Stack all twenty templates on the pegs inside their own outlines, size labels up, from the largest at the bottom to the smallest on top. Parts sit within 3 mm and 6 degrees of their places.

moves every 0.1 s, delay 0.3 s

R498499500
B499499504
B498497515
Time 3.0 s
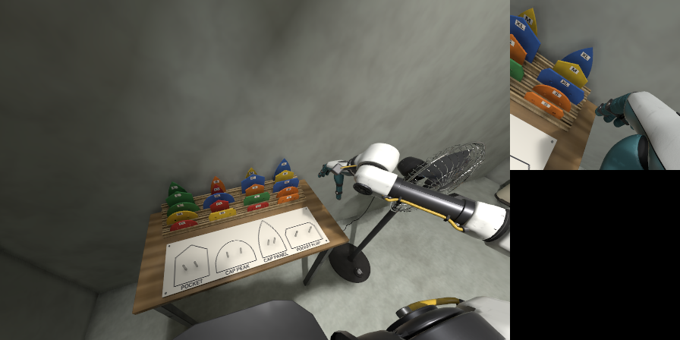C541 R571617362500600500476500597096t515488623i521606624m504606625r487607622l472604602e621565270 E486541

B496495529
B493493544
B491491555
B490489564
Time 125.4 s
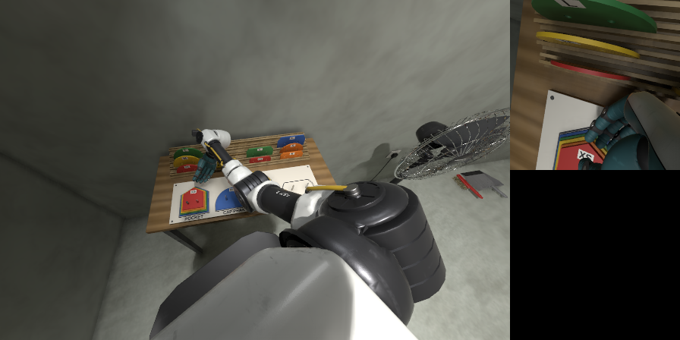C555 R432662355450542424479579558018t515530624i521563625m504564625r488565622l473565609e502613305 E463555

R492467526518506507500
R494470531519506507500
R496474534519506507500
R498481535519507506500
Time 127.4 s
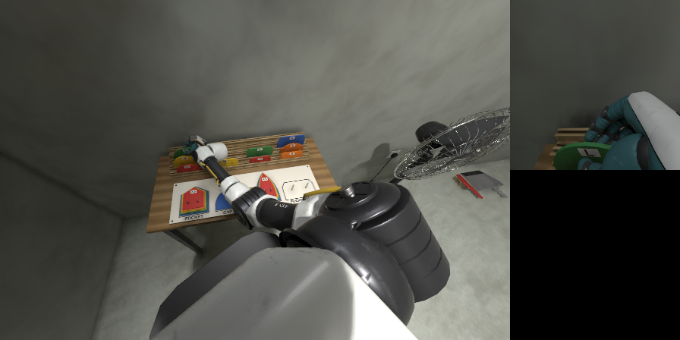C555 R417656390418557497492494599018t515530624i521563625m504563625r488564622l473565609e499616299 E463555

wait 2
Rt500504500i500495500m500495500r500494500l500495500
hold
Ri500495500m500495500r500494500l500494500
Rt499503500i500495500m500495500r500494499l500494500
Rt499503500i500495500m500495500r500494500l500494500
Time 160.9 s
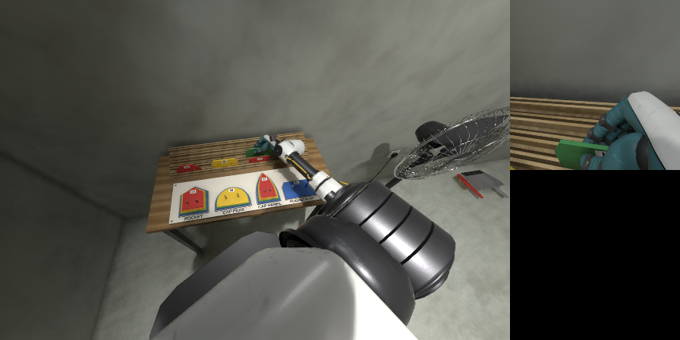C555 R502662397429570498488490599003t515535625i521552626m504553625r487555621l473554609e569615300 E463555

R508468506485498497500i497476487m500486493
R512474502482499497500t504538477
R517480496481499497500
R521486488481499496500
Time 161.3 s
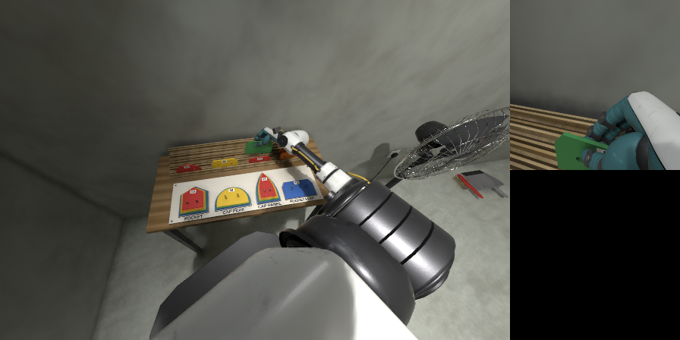C555 R503650399430571490480493598000t516541624i522555626m505553625r488552620l473552608e574608306 E463555

R524489482481500496500
R527492477481500496500
R529496474481500496500
R530499471480500497500
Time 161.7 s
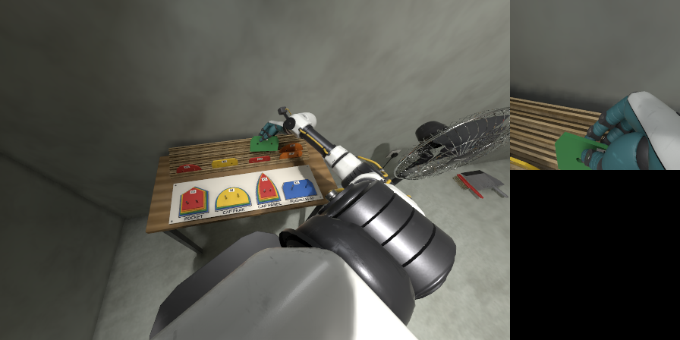C555 R510644396433570473479517596000t516540624i522555625m501552625r488552620l473552608e578600310 E463555

R530502470480500497500
R530504469481500496500t503538477i497475487m504486492
R529507468481500496500
R528509469481500496500
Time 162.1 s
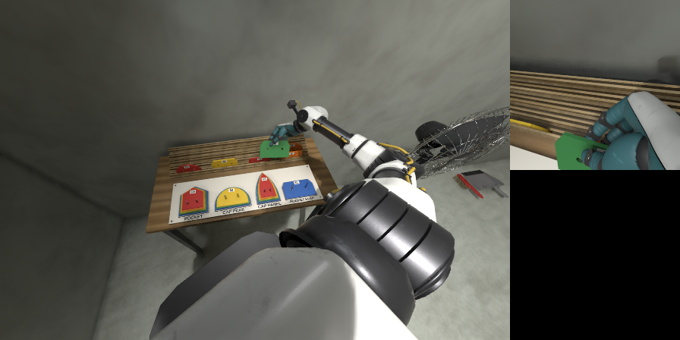C555 R523642384437562453481546587000t516541624i522555625m501552625r488552620l473552608e591584311 E463555

R527512469481500497500
R526515470481499497500
R523517471481499497500
R520519474481500497500
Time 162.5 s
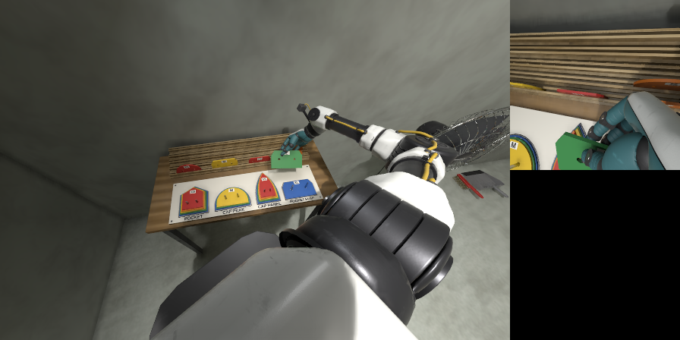C555 R533645373439552440484566574000t516541624i521555626m501552625r488551620l473552608e595576311 E463555

R517521478482500497500m504485491
R513522482485500497500
R509522486489499498500
R505520491493499498500
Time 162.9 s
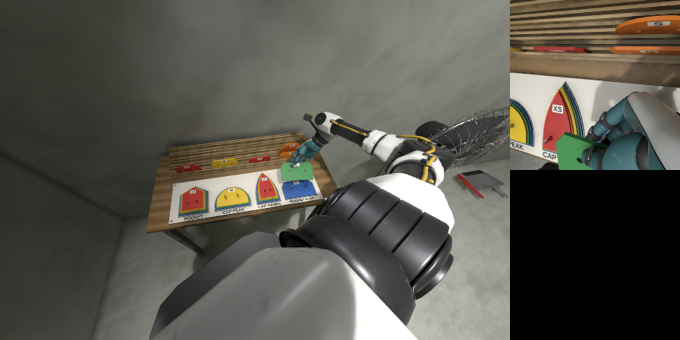C555 R544652361441535428488585551000t516541624i521555626m501552625r488551620l473552608e593584309 E463555

R501517495496499499500
R499511498t502537478i498474486
R499505499
hold
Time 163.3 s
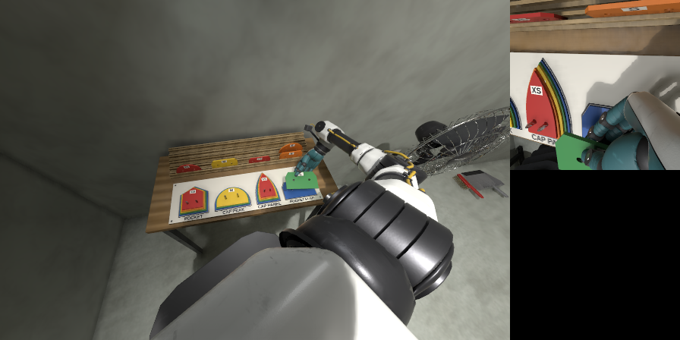C555 R548661356442526423490592538000t516541624i521555626m504552625r488552620l473552608e586594309 E463555

hold
hold
R499499499501497499500
R499500500502494498500
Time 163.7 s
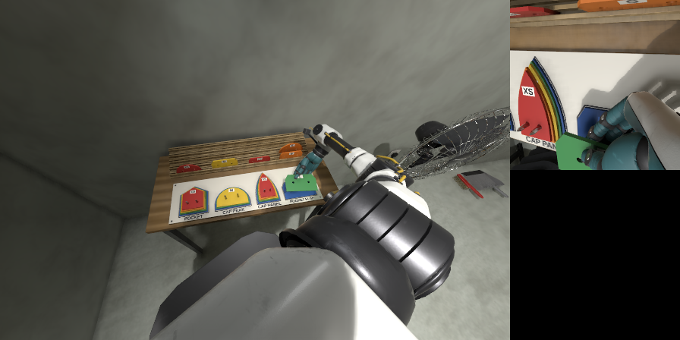C555 R548664356442525422489592538000t516541624i521555626m504552625r488552620l473552608e584596309 E463555

R498501500502492498500
R498501500502492498500
R498503499
R499505499501498499500
R499507499
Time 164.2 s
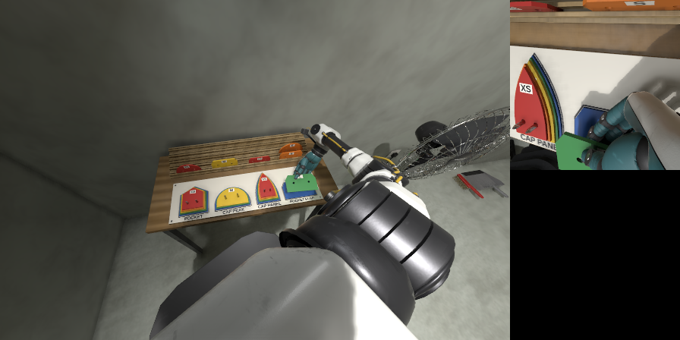C555 R548665356449528419488591539000t516541624i521555626m504552625r488552620l473552608e581598310 E463555

R499506499t501537478r500499500
R499506498503500500500
R500506498506500501500
R500506498507500501500
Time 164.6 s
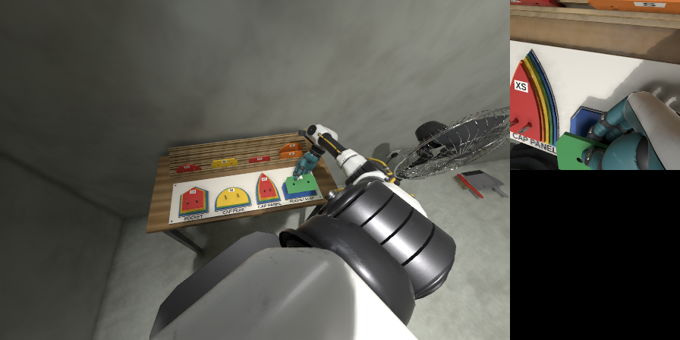C555 R548667356452529417488591539000t516541624i521555626m504552625r488552620l473552608e579600310 E463555

R500506498507500501500
hold
R499500498502500500500
hold
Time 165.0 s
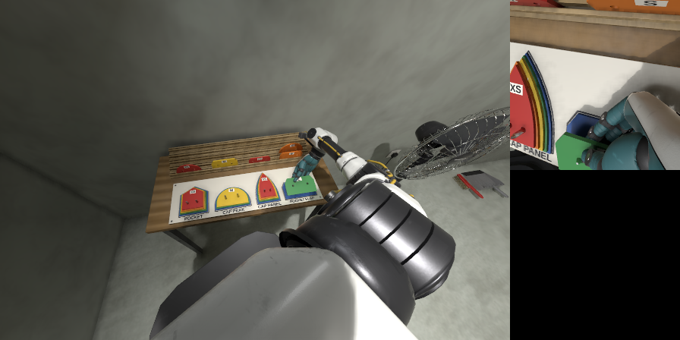C555 R548670356452534419487588545000t516541624i521555625m504552625r488552620l473552608e580600308 E463555

Rt500537479m502484490r500498499
hold
hold
Rt499529486i499480490m502488493
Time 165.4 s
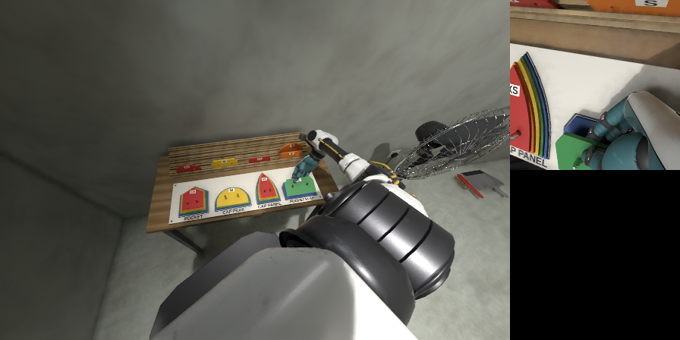C555 R548672356452537421486586549000t516541624i521555625m503552625r488552620l473552608e582600307 E463555

Rt499510496i500493497m501496498r500499500
Rt500499500i500501500m500501500r500501500l500501500
Rt500497500i501503500m499503500r500504500l500503500
Rt500495500i500505500m499505500r500505500l500506500
Rt499491500i500508500m500511500r500510500l499507500
Ri500507500m501509500r500512501l499508501
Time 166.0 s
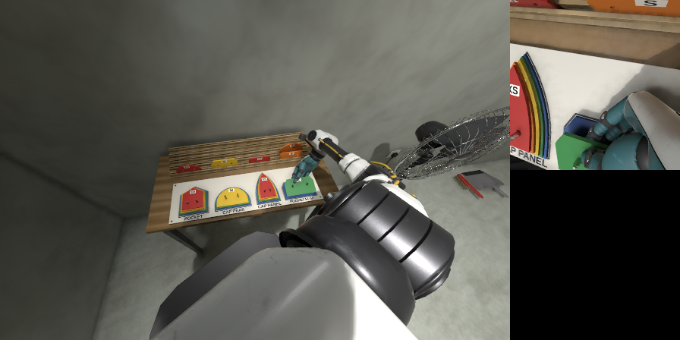C555 R548672356452537421486586548002t516538624i521557626m503554625r488553620l473553608e582600307 E463555

Rt499496500i500503500m501506500r500512502l499508501
Rr500513502
Rm500503501r499513502
R498501503i500499500m500503501r499513502
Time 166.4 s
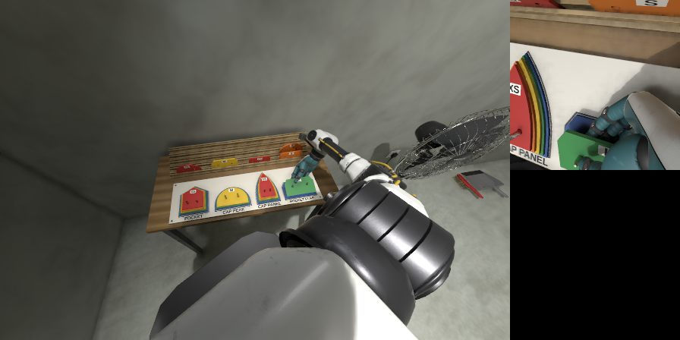C555 R548671356452538421487586549018t515530624i521564626m504562625r488558620l472562609e582600308 E463555

R491501515m500503501r499514503
R484500528501500501500r498514503
R480496533506500502500r498514503
R483492530511500502500m500499500r499505501
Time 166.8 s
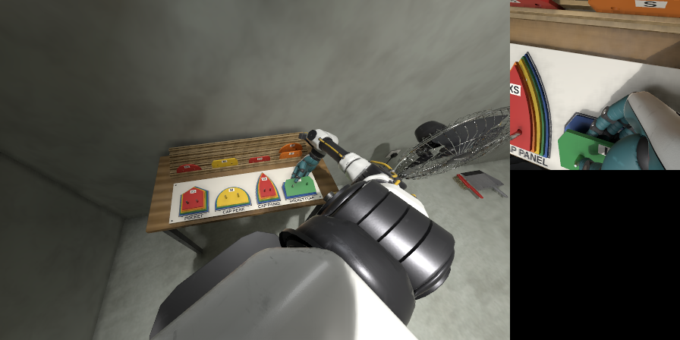C555 R547671358452538421488586549018t515531624i521564626m504563625r488561620l472565609e580601309 E463555

R492488523516500501500r499502501
R499485517519501501500r500497500
R504481514520501501500m500499500r501493499
R506479514520502501500r501494499
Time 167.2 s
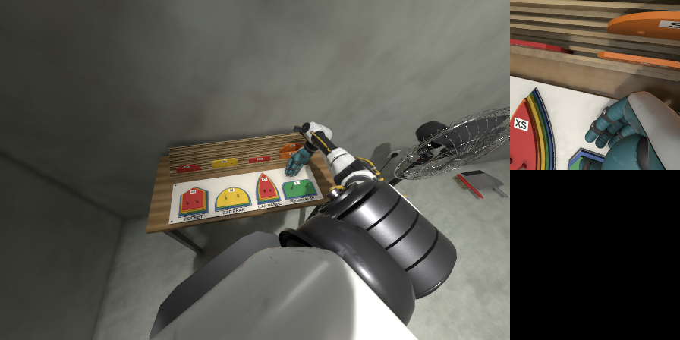C555 R542670368451545425486581557018t515531624i521563626m504565626r487572623l472565609e573602313 E463555

R509477517520502501500r501495499
R510477518519502502500
R513478521519501502500
R515480523519502502500
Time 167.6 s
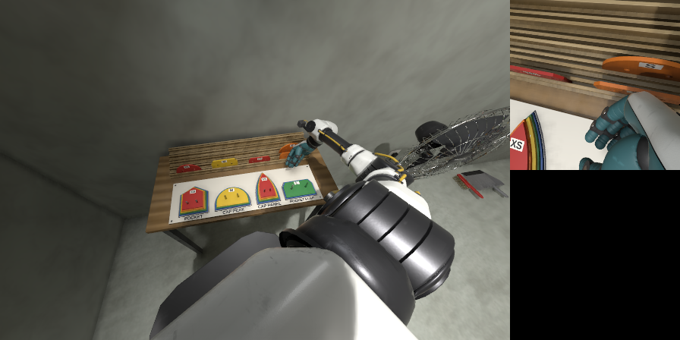C555 R544663377450565443487559580017t515531624i521563626m504563626r488565622l472565609e588592309 E463555

R517483526520502502500
R516487527520502502500
R516491527519502502500
R515493526519502502500
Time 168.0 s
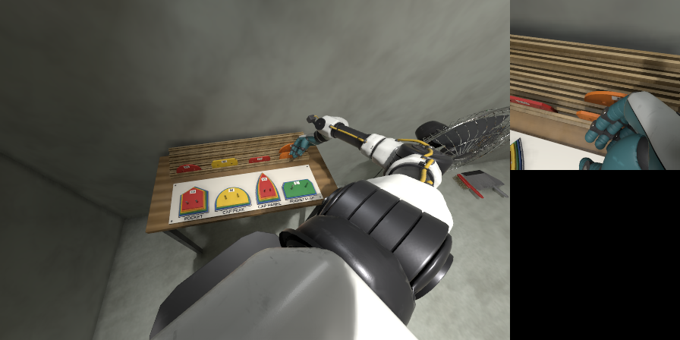C555 R550656387447576463487535593017t515531624i521563626m504563626r488564622l472565609e595578309 E463555

R512497525519502502500
R509501522518502502500
R505506518516501502500
R500510513512500502500
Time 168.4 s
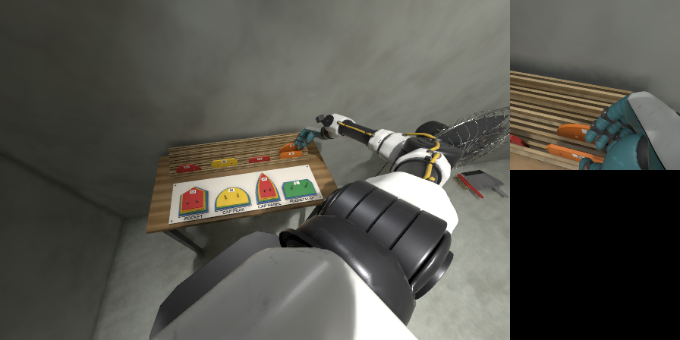C555 R556654399444582486488509599017t515531624i521563626m504563626r488564622l472565609e595577310 E463555

R496514506507500501500
R493515501
R493513498
R495510498
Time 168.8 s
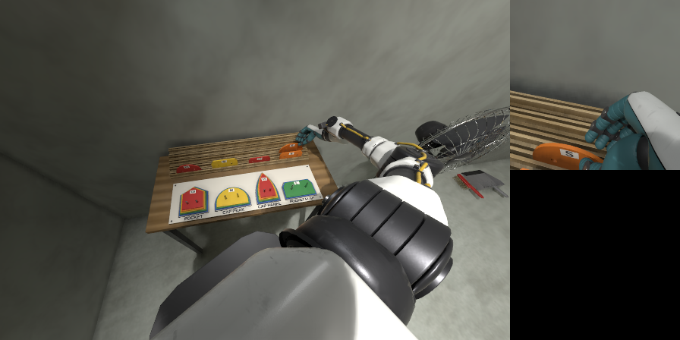C555 R557658406442581500489492599017t515531624i521563626m504563626r488564622l472565609e591586309 E463555

R497504499
hold
hold
hold
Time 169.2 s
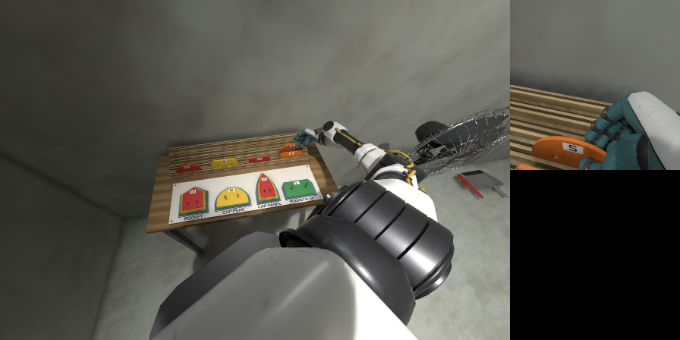C555 R555663406442581501489491599017t515531624i521563626m504563626r488564622l472565609e588591309 E463555

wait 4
Rt500503501i500494500m500494500r500495500l500495500
hold
Rt500504500i500494499m500494499r500495500l500494500
Rt500506500i500494500m500494500r500495500l500494500
Rt500506500i500495500m500495500r500495500l500494500
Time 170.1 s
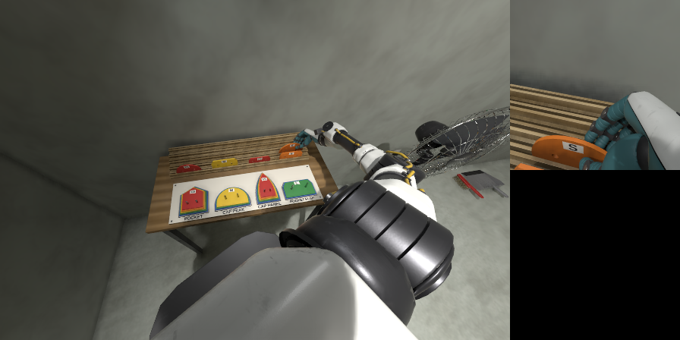C555 R555663406442581501489491599012t515532625i521559626m504559626r488560622l472562609e588591309 E463555

Rt500505500i500495500m500495500r500495500l500494500
R498498498t500502499i500498499m500499499r500492500l500494500
R498498498t502518493i499491496m500495497
Rt505534483i499483492m501492495r500495498
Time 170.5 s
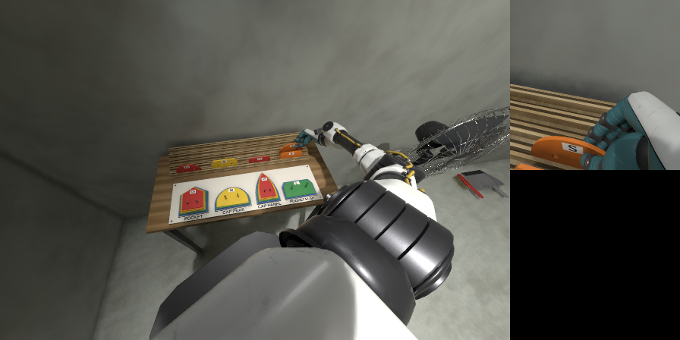C555 R555663406442581501489491599002t515537625i521554626m504554626r488555622l472555609e588591309 E463555

Rt507543474i498479489m501489494r501491496
R499493499502497500500m501489494
R499484499507491500500i495479489m500488494r502491496l500499500
R498473500507490500500t506540476i496478488r502490495
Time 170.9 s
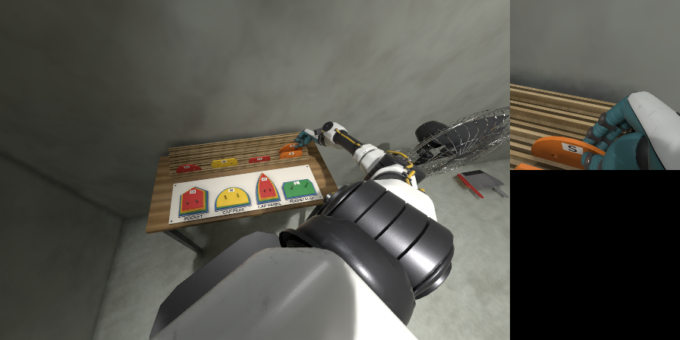C555 R555663406442581501489491599000t516538624i525552625m505553625r487553623l472551609e588591309 E463555

R496464503501494500500i497476488
R492461503493497499500i498474487m502490495r501495498
R487465501488499499500
R480475494485499499500
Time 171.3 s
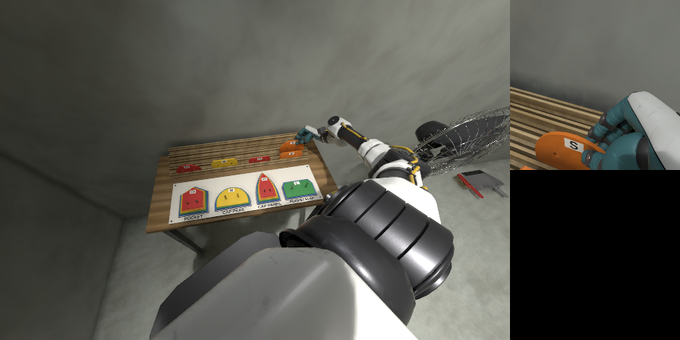C555 R555656406442581500479485597000t516540624i521554626m502551624r487549621l472550609e589588310 E463555

R473484487483499499500
R468492479481498499500t504539476i498473486
R465497473481498499500
R463501468480498499500
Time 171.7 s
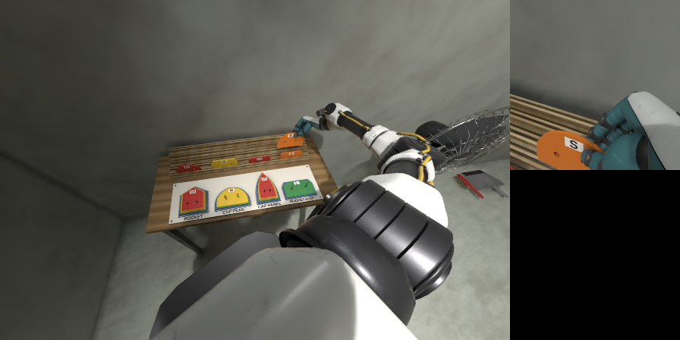C555 R547644404443580482477505597000t516540624i521555626m502551624r488548621l472550609e592580313 E463555

R462504467480498498500
R461506466480498498500t503539477
R461507467481498498500
R462507467481499497500
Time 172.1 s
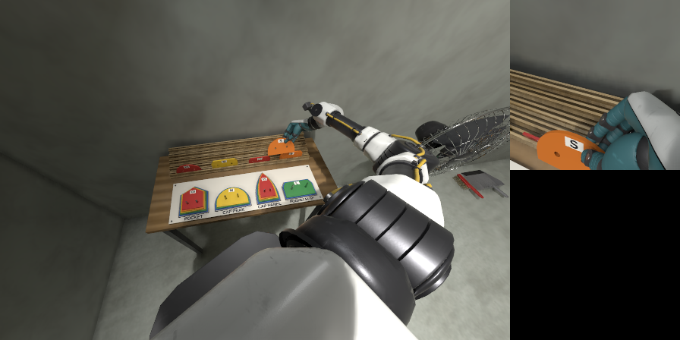C555 R533645392445573459474532591000t516540623i521555626m502551624r488548621l472550609e589585312 E463555

R461508468481499496500
R462508469481499495500
R461508469480499495500
R461508470481500495500
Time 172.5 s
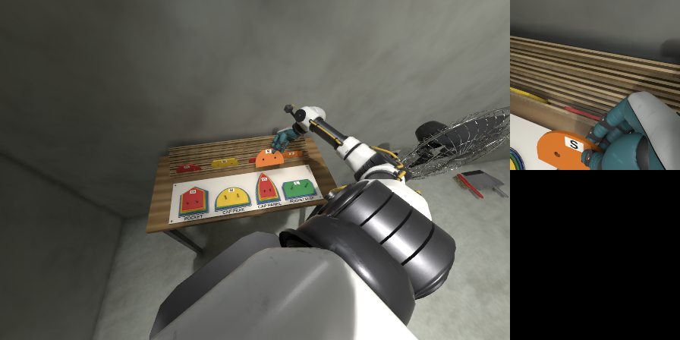C555 R519648378449562441475555580000t516540624i521555626m502551624r488548621l472550609e581597312 E463555

R460509469481500495500
R459509467482499495500t502539477i498473485
R457510466482499494500
R457510466484500494500
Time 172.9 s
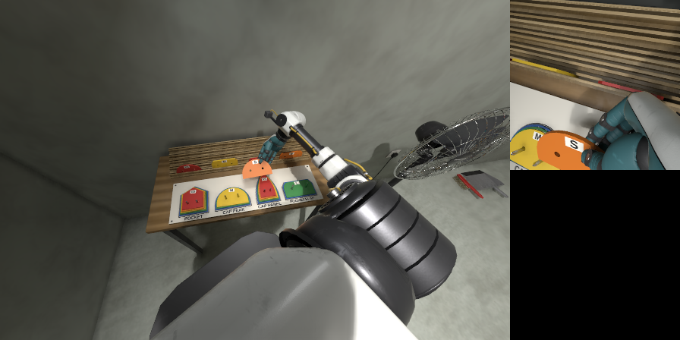C555 R503651365453547426480576562000t516540624i521555626m502551624r488548621l472550609e565609311 E463555

R460511468487500495500
R467512473490500497500
R475513479493500498500
R484514486496500499500
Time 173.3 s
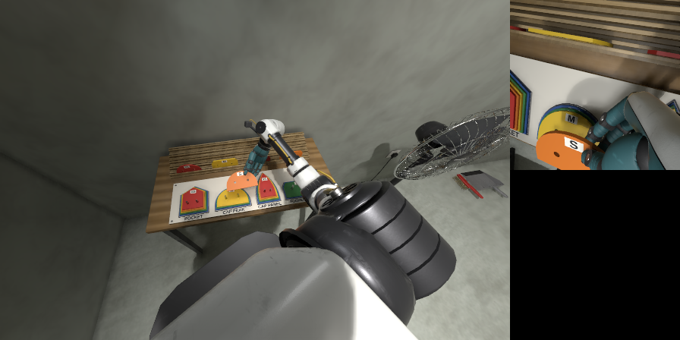C555 R487656352456533417486589543000t516540624i521554626m502551624r488549621l472550609e547618307 E463555

R491514493t501539477
R496510497
R499504499500500500500
hold
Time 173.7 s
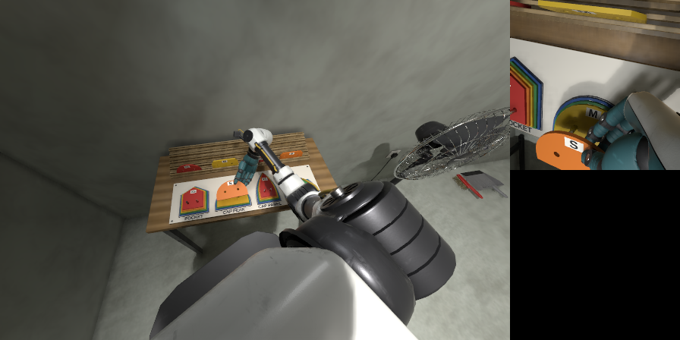C555 R480661346456528414487592536000t516540624i521554626m502551624r488549621l472550609e540621305 E463555

hold
hold
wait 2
R501499499
Rt500538478i497472485
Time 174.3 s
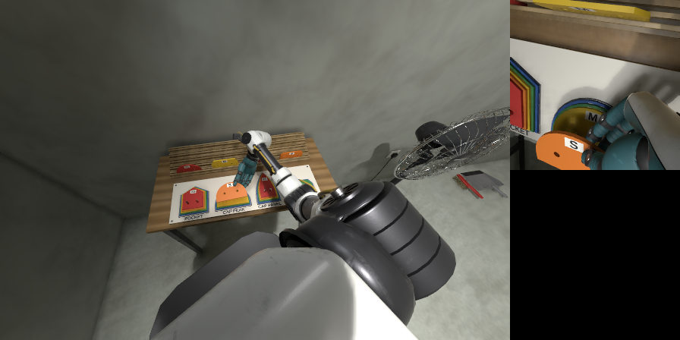C555 R479663346456528414487592536000t516540624i521554626m502551624r488549621l472550609e538621304 E463555

hold
hold
R500500498503501502500
R500501498505502503500
R501502497507502504500
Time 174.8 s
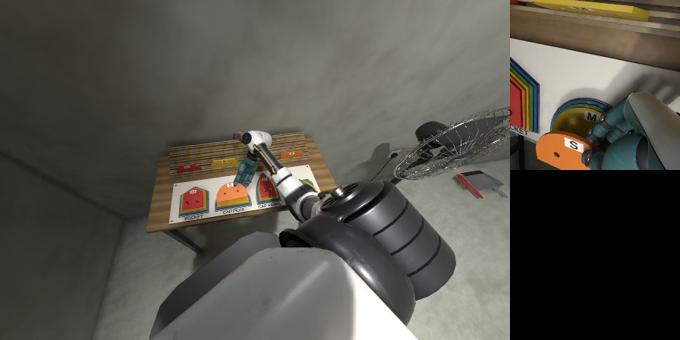C555 R480663346456528414487592536000t515540624i521554626m502551625r488549621l472550609e538621304 E463555

R501501497507502505500
R500503498
R499505499
R499506499
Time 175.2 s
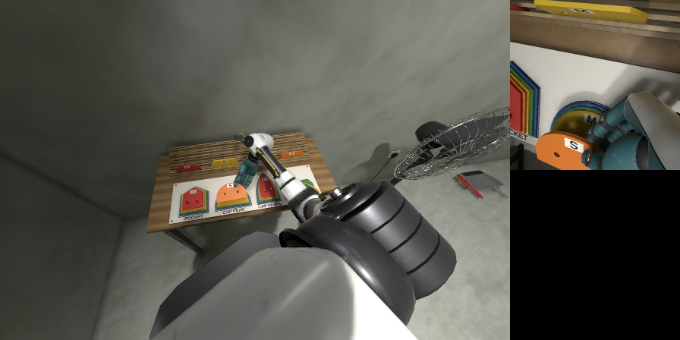C555 R480664346453532417484589543000t515540624i521554626m502551625r488549621l472550609e541622302 E463555

R499507499
R500506498503500500500
R500504498506500501500
R501503498508500501500
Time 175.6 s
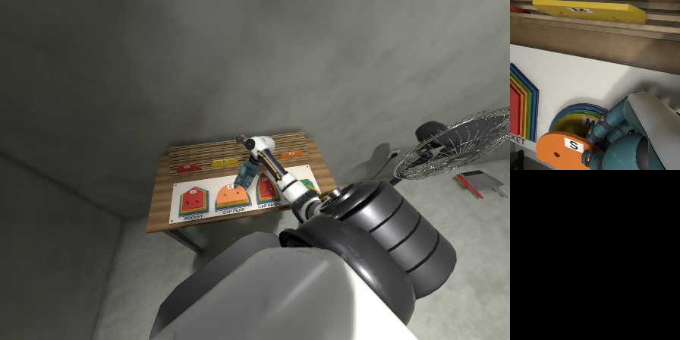C555 R480667346452532418483588545000t515540624i521554626m502551625r488549621l472550609e543623300 E463555

R500502498507500501500t499538478r501495497
hold
R499500498502500501500
hold
